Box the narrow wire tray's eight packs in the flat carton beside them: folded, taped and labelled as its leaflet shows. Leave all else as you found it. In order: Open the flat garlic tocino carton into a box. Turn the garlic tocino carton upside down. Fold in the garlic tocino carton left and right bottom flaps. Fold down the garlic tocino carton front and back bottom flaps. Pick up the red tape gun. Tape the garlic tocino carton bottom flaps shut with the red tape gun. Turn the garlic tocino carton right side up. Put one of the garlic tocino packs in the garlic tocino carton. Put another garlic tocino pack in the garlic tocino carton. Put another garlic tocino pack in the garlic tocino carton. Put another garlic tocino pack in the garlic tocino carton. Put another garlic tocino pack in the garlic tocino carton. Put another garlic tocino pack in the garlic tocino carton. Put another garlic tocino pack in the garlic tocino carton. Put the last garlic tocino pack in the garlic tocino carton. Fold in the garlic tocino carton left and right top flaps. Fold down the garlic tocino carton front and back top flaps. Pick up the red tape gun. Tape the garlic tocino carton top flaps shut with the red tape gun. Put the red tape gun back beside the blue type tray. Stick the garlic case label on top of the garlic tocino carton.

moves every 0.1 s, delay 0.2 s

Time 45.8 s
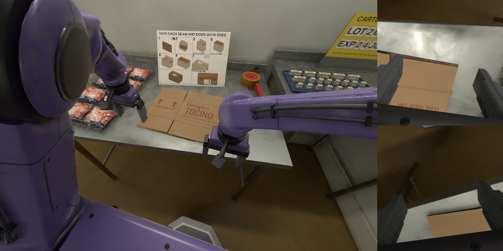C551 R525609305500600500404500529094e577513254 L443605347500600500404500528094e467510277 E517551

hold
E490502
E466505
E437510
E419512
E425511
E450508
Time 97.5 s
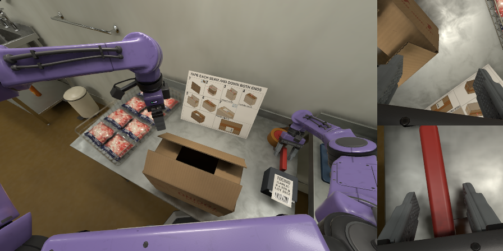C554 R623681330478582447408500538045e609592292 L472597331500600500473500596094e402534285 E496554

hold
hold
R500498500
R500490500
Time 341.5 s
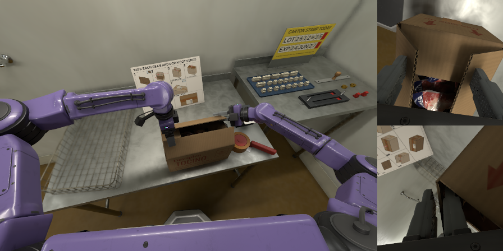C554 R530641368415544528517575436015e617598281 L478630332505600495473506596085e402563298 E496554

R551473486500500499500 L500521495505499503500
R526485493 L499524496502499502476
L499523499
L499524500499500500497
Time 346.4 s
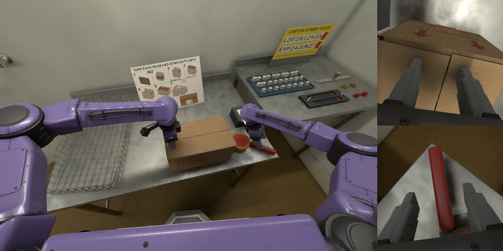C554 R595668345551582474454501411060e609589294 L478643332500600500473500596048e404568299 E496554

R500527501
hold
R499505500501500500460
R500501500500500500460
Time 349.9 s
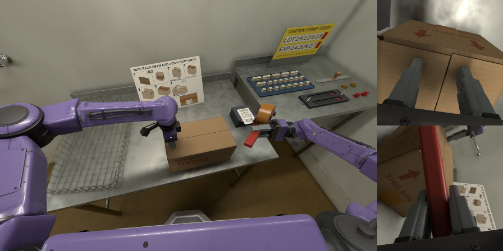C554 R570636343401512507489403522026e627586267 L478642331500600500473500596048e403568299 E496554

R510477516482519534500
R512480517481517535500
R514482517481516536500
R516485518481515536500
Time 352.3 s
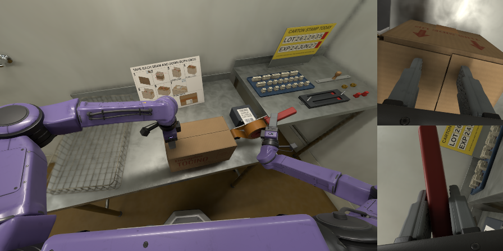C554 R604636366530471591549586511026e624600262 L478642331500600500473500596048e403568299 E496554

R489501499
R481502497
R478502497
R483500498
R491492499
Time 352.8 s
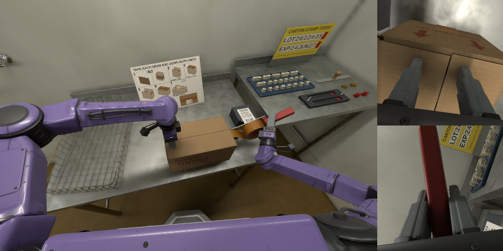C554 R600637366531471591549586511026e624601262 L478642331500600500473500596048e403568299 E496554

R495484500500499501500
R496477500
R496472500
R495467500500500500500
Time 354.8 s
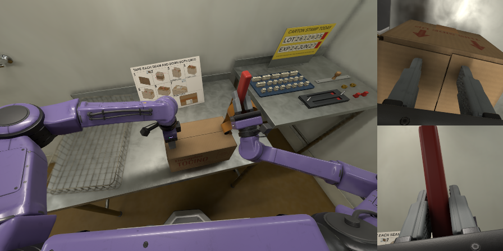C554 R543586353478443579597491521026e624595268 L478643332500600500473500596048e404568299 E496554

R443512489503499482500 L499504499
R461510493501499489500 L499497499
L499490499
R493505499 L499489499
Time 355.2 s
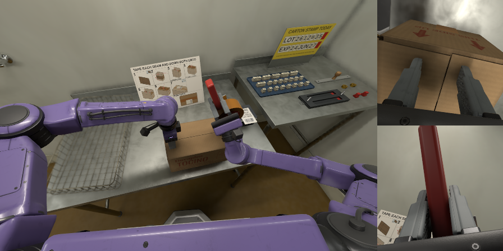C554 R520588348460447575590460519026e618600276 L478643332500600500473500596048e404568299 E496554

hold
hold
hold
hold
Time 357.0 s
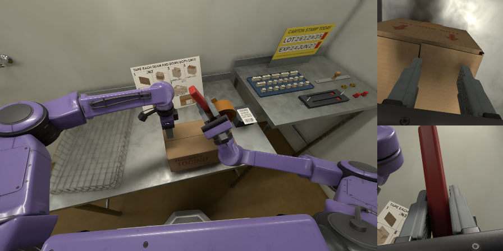C554 R508591345451452573581444517026e614604281 L475637345501600493477507597049e407568301 E496554

R423550482506499467500 L521495524
R421548481505499470500 L531497514500500500500
R421539482503499477500 L538499510
R423528482502500485500 L542500509e547507505
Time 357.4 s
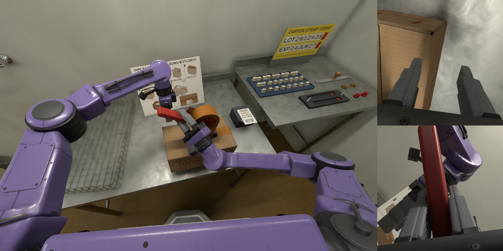C554 R485605340436468570552415510026e602608290 L475633361504598483479518596049e421570305 E496554

R426518483500500492500 L543502509
R428511483500500495500 L543504507
R430508483e431519503 L542506500502500500500
R431507483499500498500e432516498 L541508490504500501500
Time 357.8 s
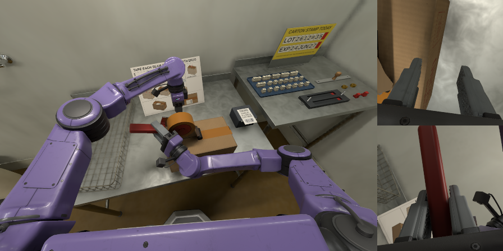C554 R460615334429481568531405506026e582615298 L488633365504598483478518596049e436572307 E496554

R436507485 L540510473507500502500
R443506486499500499500 L538511457509500502500
R454506489499500499500 L532512444511500502500e472485502
R464506491499500499500 L525512440510500501500e473485501
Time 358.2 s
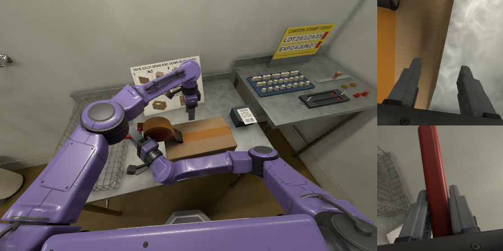C554 R437617329429483568527404505026e559619299 L501635363503599486478514596049e446573306 E496554

R472505493 L517511450508500501500e481489500
R478504495499500500500 L510509467505500501500e491495500
R483504496 L504509483
R488506498 L502510494
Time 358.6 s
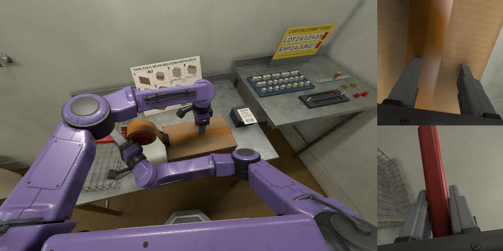C554 R425618326428485568525403505026e546620297 L510639347501600497478503597049e439568307 E496554

R494507499500500500500 L501510498
R500508500500500501500 L501509499
R506506500499500503500 L500506499
R510505502499500504500
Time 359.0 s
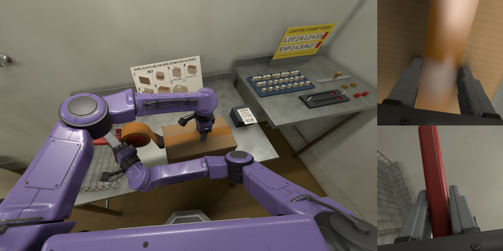C554 R419620325428485568526404506026e541620295 L512642341500600500478500597049e438568306 E496554

R511503503499500505500
R511502503499500505500
R511503503499500505500 L500506499
R512504504499501506500
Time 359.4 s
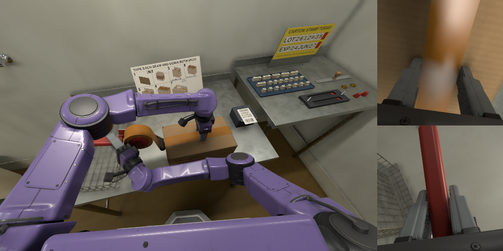C554 R421622325429481568532406508026e543622295 L512642341500600500478500597049e438568307 E496554

R512505504499501506500
R513504505499501507500
R518494506498501510500
R524481507497502515500
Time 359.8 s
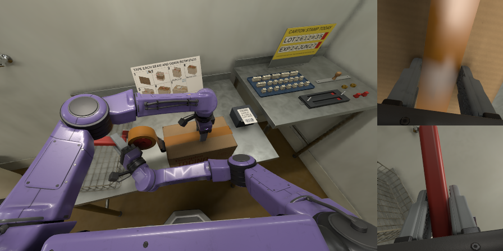C554 R423623326430477568539409510026e545623294 L512642341500600500478500597049e438568307 E496554

R531471508496502520500
R536468509495502522500
R540468511495501524500
R541470511495501523500
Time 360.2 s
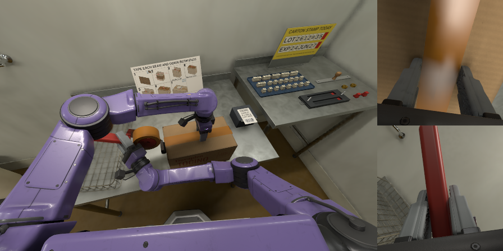C554 R430619327436467569556418513026e548625292 L512642341500600500478500597049e438568307 E496554

R532478508497501517500
hold
R491500499502502496500
R466508494503502485500
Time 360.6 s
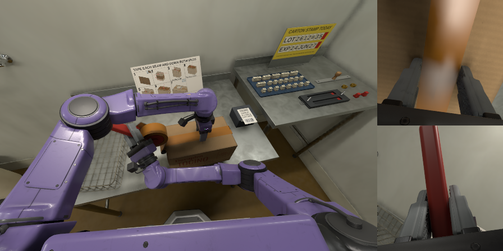C554 R441609330447455572577439519026e555628291 L512642341500600500478500597049e438568307 E496554

R462509493504501484500
R474505495
hold
hold
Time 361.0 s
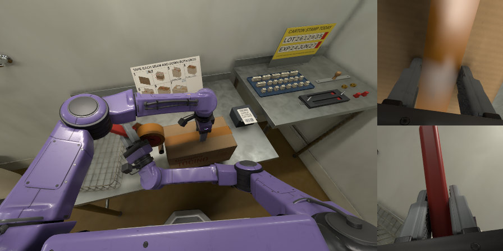C554 R435610329445457572573433516026e549628290 L512642341500600500478500597049e438568307 E496554

hold
R500499500500500499500
hold
hold
hold
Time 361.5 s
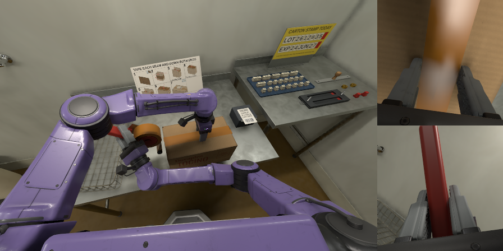C554 R433611328443459571570431516026e548627290 L512642341500600500478500597049e438568307 E496554

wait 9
R481499494503499486500 L495488514500499500500
R463497488506499474500 L489472530
R455495484508498464500 L481460549500498500500e502490499
R465494485508498463500 L475459554500499500500e504493499
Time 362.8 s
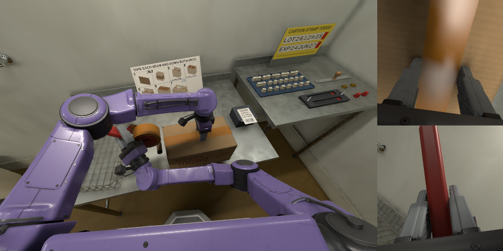C554 R432611328442460571569429515026e547627291 L512642341500600500478500597048e438568307 E496554

R501494494507498471500 L463463544e490493499
R540494506504499482500 L452466529e471487497
R569493516 L441468511e451483495
R580491519501500498500 L435470497e439481490
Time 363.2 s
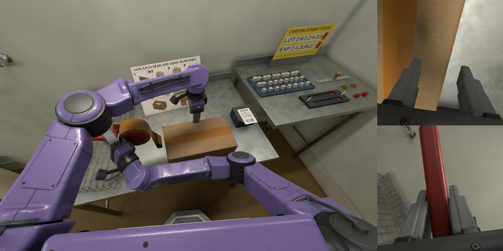C554 R422609323429480567534406508026e543621295 L502628359500600500476500597049e439565306 E496554

R581489520501500502500 L431473487e434481484
R581488519500500503500 L429476480e433483478
R581488519500500504500 L429480476e435489474
R582488518500499504500 L430482474e437492469
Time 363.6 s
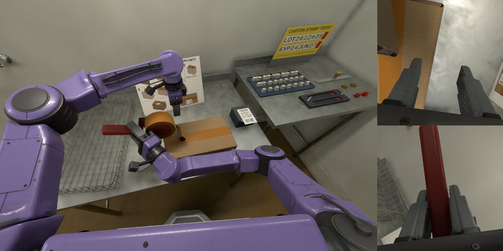C554 R447607329428481567532406508026e567618300 L481619358500600501476500597049e420559303 E496554

R582493511503492504500 L431482474e441493465
R580498501506484502500 L431483471499501501479e443496460
R578504492507478499500e580447458 L434487462499503500500e444500454
R577508488507476496500e568439458 L438491451500506500471e443505447
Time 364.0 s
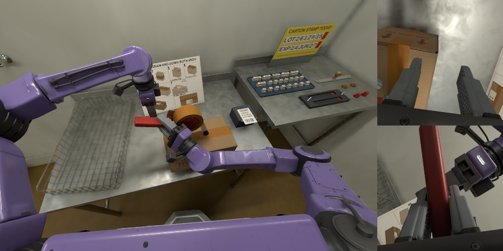C554 R470604334427478565536407509026e594610295 L461613351500600501476499597049e399556294 E496554

R577511487505475494500e556438457 L441495442500508500500e445509440
R578513488504475492500 L441496438500509500493e450513433
R579514487501474490500 L441497436499510501500e456518429
R580516486499473487500 L443497438498510501500e464522428
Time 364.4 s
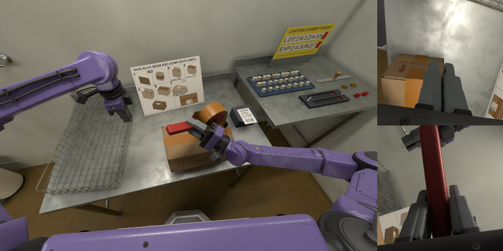C554 R498606331412475540532406512026e618592282 L437609335501600501482499598000e380557277 E496554

R580518484497473485500 L459499454
R581520483495473483500 L477500473
R582520482494474481500
R584520483492475479500 L499501498499501501500
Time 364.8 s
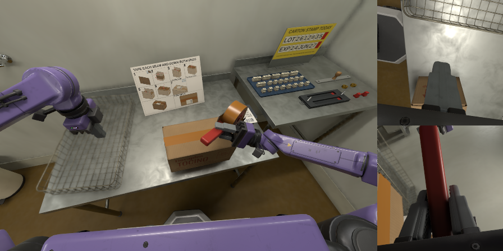C554 R521610328403485517518403518026e628579267 L422608318501600501492499600000e368563254 E496554

R585520482491477477500
R584518481491479476500
R584516480491482474500
R585514479491484473500
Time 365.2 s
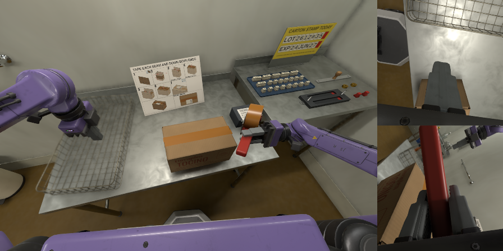C554 R551617321401508486488405529026e630576257 L419608316500600500493500600000e366564251 E496554

R586513479490487472500
R587511479490488471500
R587509479491490470500
R587507478492492470500
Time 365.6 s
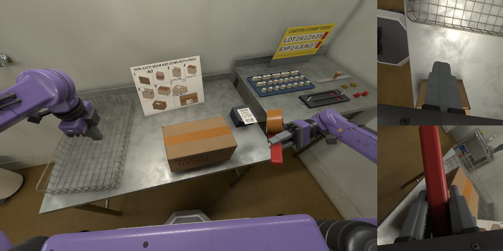C554 R579621315411533467457417534026e631576253 L420608316500600500493500600000e367564252 E496554

R587505478493494470500
R585503478494495470500
R569501483495496475500
R549500488497498481500
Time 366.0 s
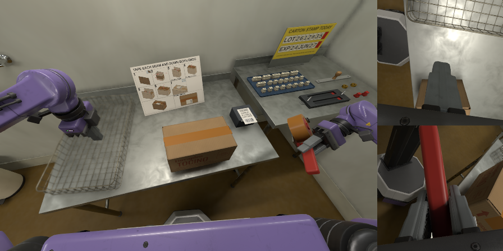C554 R606623308429555456430439537026e632575251 L420608316500600500493500600000e367564252 E496554

R533500492498499487500
R525499493499500490500
R524499493499499491500
R523499493500499492500
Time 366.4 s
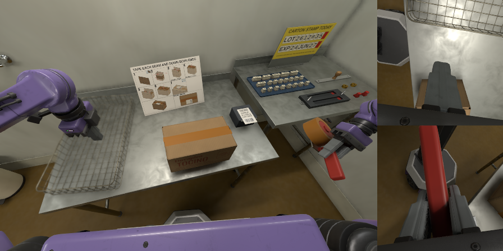C554 R623624304443566452418456537026e632575250 L420608316500600500493500600000e366564252 E496554

R523498494500499492500
R527497494500500491500
R538496491499500486500
R551496487498500482500
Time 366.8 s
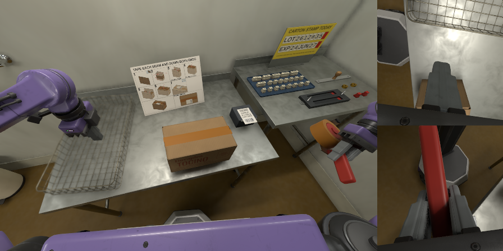C554 R629624302449570451415463537026e632572250 L420608316500600500493500600000e366564252 E496554

R563494484498499477500
R573493482498500473500
R566492484498500476500
R544493489499500484500
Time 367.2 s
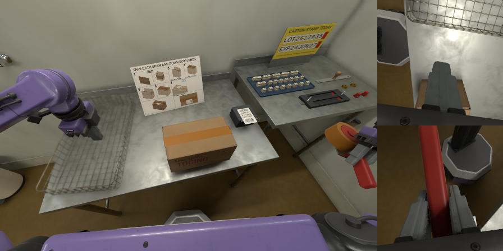C554 R647624297464578448409483538026e632569250 L420608316500600500493500600000e367564252 E496554

R520495496500499492500
R506497500
hold
hold
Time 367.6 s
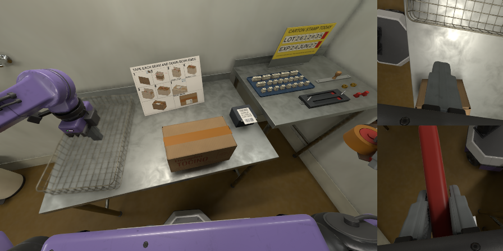C554 R661622294478582446408500538026e631568250 L419608316500600500493500600000e366564252 E496554

R500498500502500500500
hold
L499499499
hold
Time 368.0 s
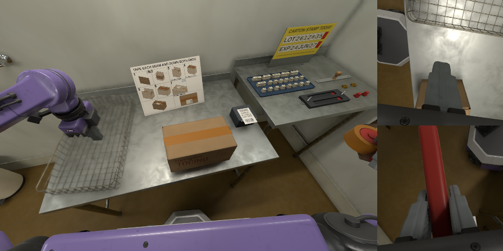C554 R661622294479582446407501538026e631568250 L420608316500600500493500600000e366564252 E496554

hold
hold
L499500500
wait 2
B503500500
B512500500
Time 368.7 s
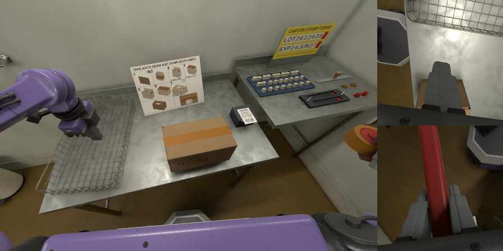C554 R661622293479582447407500538026e631568250 L419608316500600500493500600000e366564252 E496554

B526500501
B540500501
B552500502
B560500502
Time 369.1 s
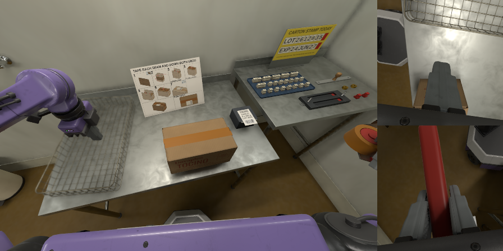C554 R661622294479582448407500538026e631568252 L419608316500600501493499600000e366564254 E496554

B565500502
B567500502
B565500502
B560500502
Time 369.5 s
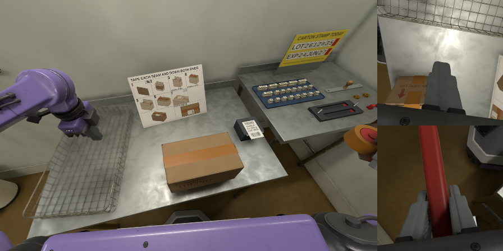C554 R661622293479582447407500538026e631568250 L419608316500600500493500600000e366564251 E496554

L499500499 B552500502
B542500501
B528500501
B514500501
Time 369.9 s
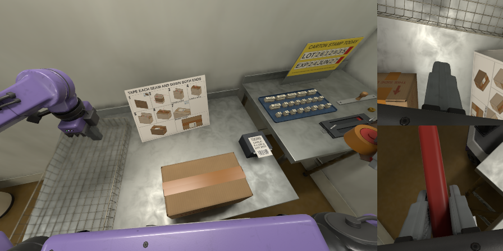C554 R661622293479582447407501538026e631568252 L419608316500600500493500600000e366564253 E496554

B503500505
B499500514
B499500528
R498498503 L498501500 B500500543
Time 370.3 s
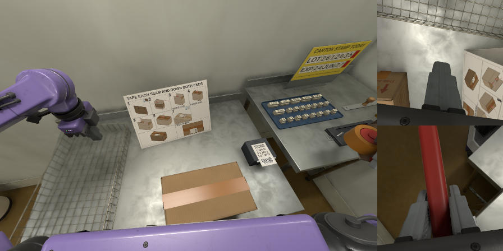C554 R661622293479582447407501538026e631568249 L419608315500600500493500600000e366564251 E496554

R497498506 L497502502 B500500555
B500500564
B500500571
R499497500 L498499497 B500500577
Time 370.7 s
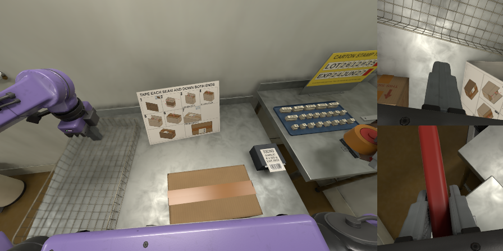C554 R661622294479582447407500538026e631568250 L419608316500600500493500600000e366564251 E496554

B500500581
L499500499500499500500 B500500582
B500500581
L499500500 B500500577
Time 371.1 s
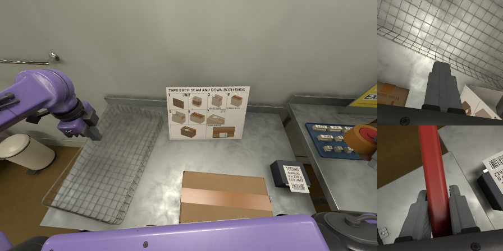C554 R661622294479582447407500538026e630568255 L419608316500600500493500600000e365564247 E496554

B500500572
B500500563
B500500553
R501498500 L501500500 B500500541
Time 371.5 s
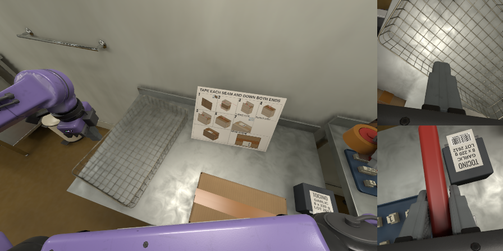C554 R661622294479582447407500538026e632568250 L419608315500600500492500600000e366564251 E496554

B500500529
B500500516
R501498499 L501500500500501500500
R501498499
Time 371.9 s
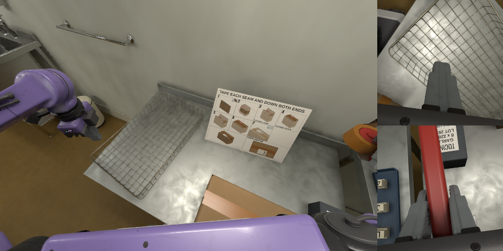C554 R661622294479582447407501538026e632568250 L419608315500600500492500600000e367564251 E496554

hold
hold
hold
R499502500
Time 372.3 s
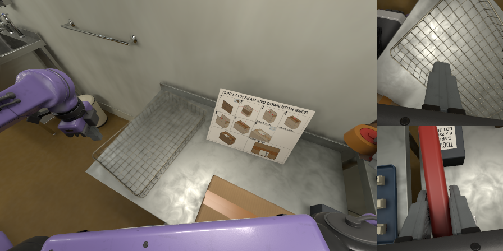C554 R661622294479582447407500538026e631568250 L419608316500600500493500600000e366564252 E496554

R499524499501501500500
R500549499500502500500
R500569499
R501576499500500500500
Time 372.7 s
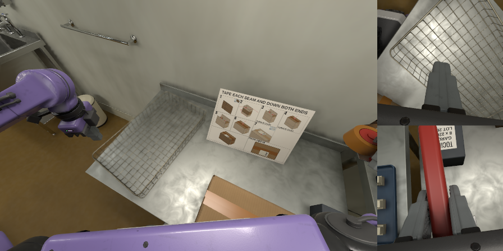C554 R661624293479582447408500538026e632568250 L419608316500600500493500600000e367564252 E496554

R501578498502499500500
R501578496
R501579496503499499500
R500576497e489542522
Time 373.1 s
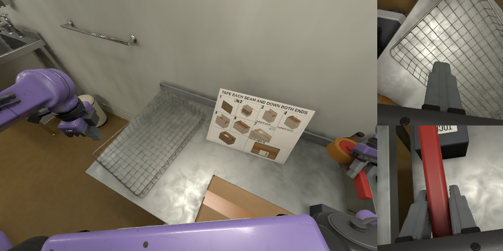C554 R661648293477581446408500540026e631576255 L419608316500600500493500600000e366564251 E496554

R500563499e488540520
R500546499e489532515
R500528499e493519509
R500515500501500499534e495510506
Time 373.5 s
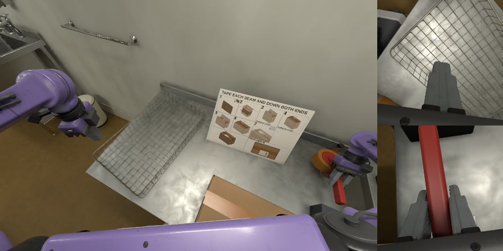C554 R661673292477581446408500539026e627590263 L419608316500600500493500600000e366564251 E496554

hold
R500502500
hold
R500498500
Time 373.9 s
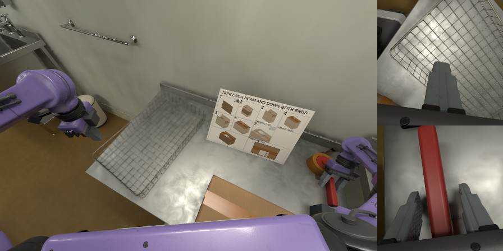C554 R661680292478582447408500539061e625595266 L419608316500600500493500600000e367564252 E496554

R500487500
R500473500
R500462500
R499460499
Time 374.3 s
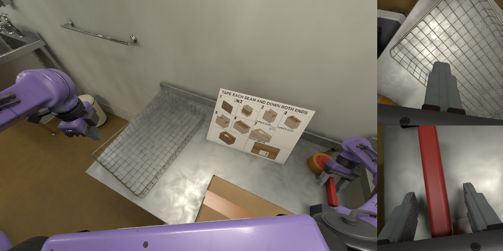C554 R661680292478582447408500539060e625594265 L419608316500600500493500600000e366564251 E496554

R499471499
R500484499
R500495500
hold
